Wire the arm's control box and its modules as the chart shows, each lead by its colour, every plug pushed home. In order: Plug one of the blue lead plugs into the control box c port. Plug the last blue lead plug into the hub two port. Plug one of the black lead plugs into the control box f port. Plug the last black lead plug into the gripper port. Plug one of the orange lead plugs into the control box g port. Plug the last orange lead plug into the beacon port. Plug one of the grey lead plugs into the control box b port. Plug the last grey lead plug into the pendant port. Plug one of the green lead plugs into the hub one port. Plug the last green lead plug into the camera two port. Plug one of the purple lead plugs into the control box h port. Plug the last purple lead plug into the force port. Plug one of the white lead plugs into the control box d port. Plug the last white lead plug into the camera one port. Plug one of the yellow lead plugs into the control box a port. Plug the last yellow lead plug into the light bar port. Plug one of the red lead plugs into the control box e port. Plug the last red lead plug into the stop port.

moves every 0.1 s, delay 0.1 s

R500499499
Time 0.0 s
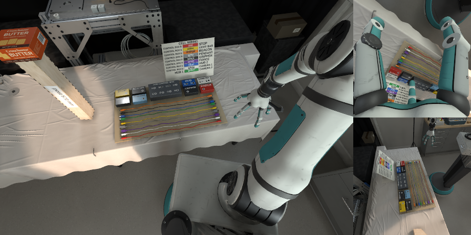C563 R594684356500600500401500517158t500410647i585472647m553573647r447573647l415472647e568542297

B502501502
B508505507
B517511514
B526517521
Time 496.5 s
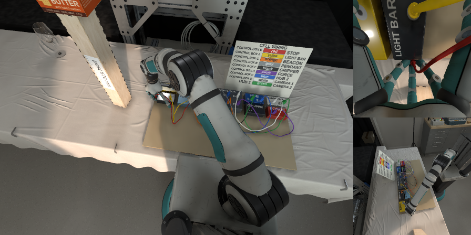C563 R468706393503600499411503455085t500382627i612463629m509511650r489516647l489497648e508582323

hold
R501498498
R499497499
R497496499
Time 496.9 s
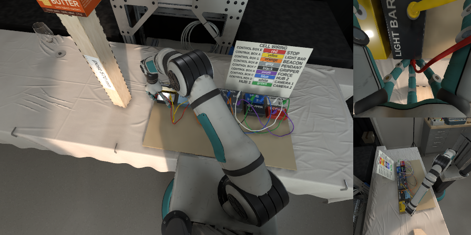C563 R467706393503600499411503455085t500382627i612463629m509511649r489515647l489496648e507582323

R496495500
hold
hold
hold
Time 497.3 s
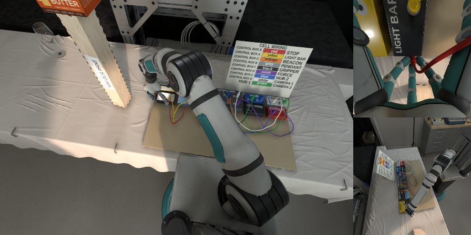C563 R466705394504600499411503455085t500382627i612463629m511509649r489515647l491494647e507582323

hold
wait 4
R501489499
R501477499500501500500
R504464500500508500500
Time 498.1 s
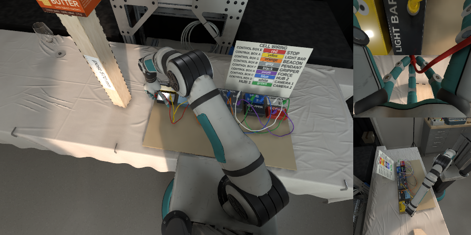C563 R466702393504600499411503455085t500382627i612463629m511509649r489515647l491494647e507581323

R507457502500517499500
R512453505500527499500
R516455506499535498500
R518469507498541498500
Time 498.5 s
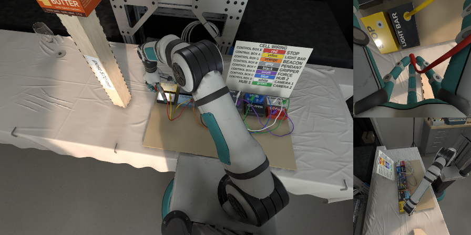C563 R470682396505600497400504491085t500382627i612463629m511509649r489515647l491494647e512570319

R518486508498543498500
R518496509498544498500
R518498508497544499500
R518498508497544499500
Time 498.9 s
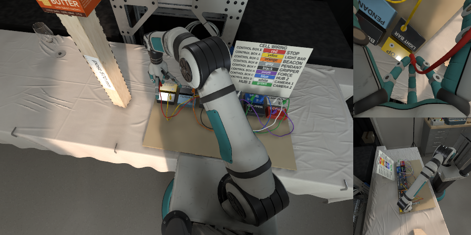C563 R477679399504600492411507546085t500382627i612463629m511509649r489515647l491494647e515571321

R519499508498544499500
R519501509498544500500
R519504509498544501500
R519511509497545501500
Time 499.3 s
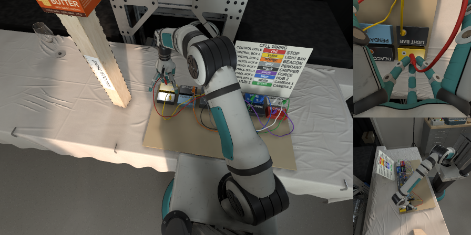C563 R485680403496599488465510593085t500382627i612463629m511509649r489515647l492493647e521573325

R519517509497544501500
R517522509498541502500
R516523507499536502500
R512518505500526501500
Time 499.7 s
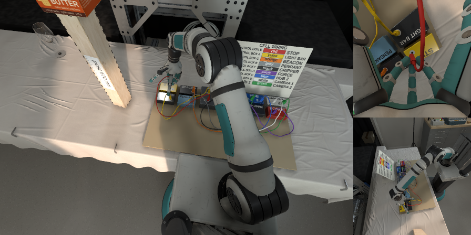C563 R492689407487599489524514596085t500382627i612463629m511509649r489515647l492493647e526577329

R507511502500516501500
R503504500500508500500
R502500500
hold
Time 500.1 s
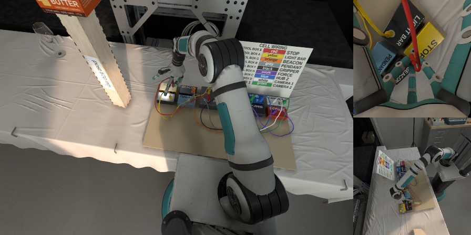C563 R493692408485598491539515591085t500382627i612463629m511509649r489515647l492493647e527578330

R501499499
hold
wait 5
R499501497506508499500
R498503496512516498500
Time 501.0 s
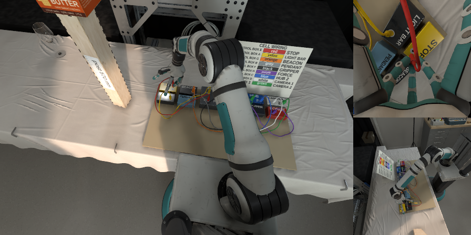C563 R493693408485599492540513591085t500382627i612463629m511509649r489515647l492493647e527576329

R497504495514519497500
R497505495513517497500
R498505497508511498500
R499505498
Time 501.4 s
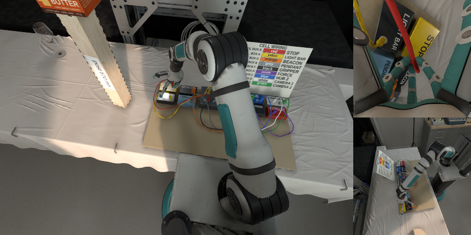C563 R492695408490599512560497580085t500382627i612463629m511509649r489515647l492493647e525569324

R500505499
R501505499
R502503499
R502502499
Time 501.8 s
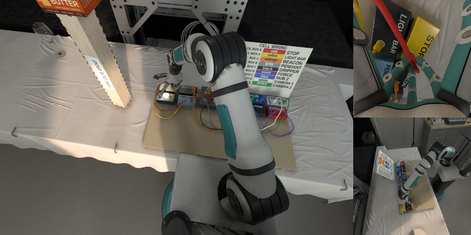C563 R492697408491599514563495578085t500382627i612463629m511509649r489515647l492493647e524570324

R501502499501500500500
R501503499
hold
hold
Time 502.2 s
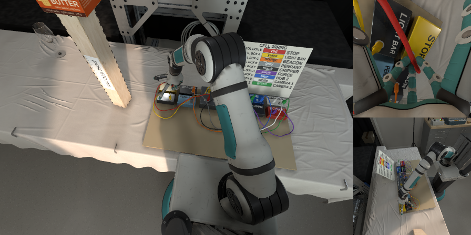C563 R492699408491598515563494578085t500382627i612463629m512509649r489515647l492493647e524571325

hold
R500496499
R500493499499500500500
R500491500495500498500
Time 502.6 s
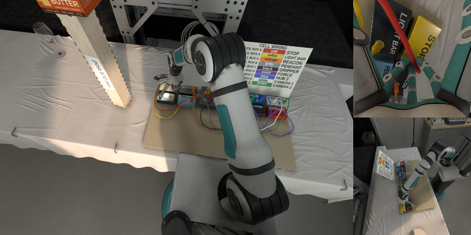C563 R492698408491598515563494578085t500382627i612463629m512508649r489515647l492493647e524570324

R501492501490499497500
R500493501487499497500
R500494500488500497500
R500498499493500498500
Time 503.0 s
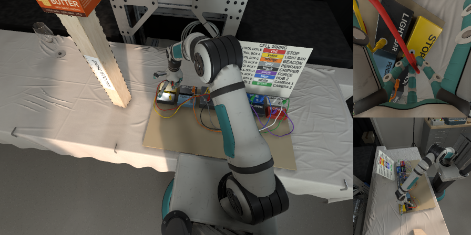C563 R492695408495600500562503578085t500382627i612463629m512508649r489515647l492493647e523576328

R500503499497500499500
R500505499
R500504499
R501503499
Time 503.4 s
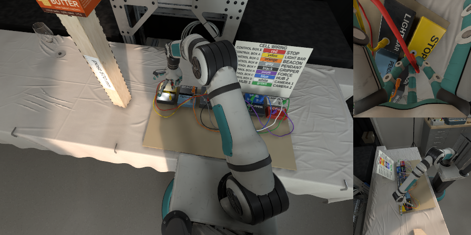C563 R492697408496600495562506578085t500382627i612463629m512508649r489515647l492493647e523579329

R502503499
R502503499
R501503499
hold
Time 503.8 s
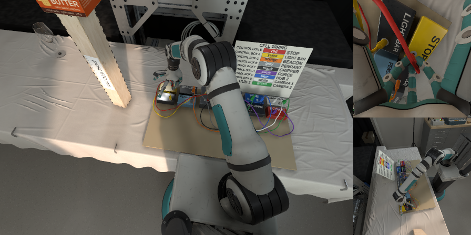C563 R492698408496600496562506578085t500382627i612463629m512508649r489515647l492493647e523580329

hold
hold
R501498498
R501494498501500500500
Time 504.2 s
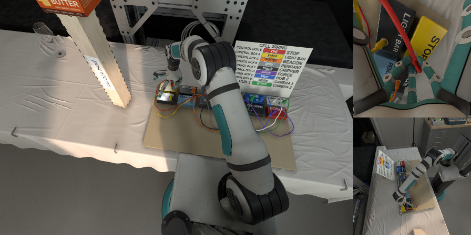C563 R492698408496600496562506578085t500382627i612463629m512508649r489515647l493493646e523580330

R501493498507500500500
R500492497512500500500
R500493496514500500500
R500494497514500500500
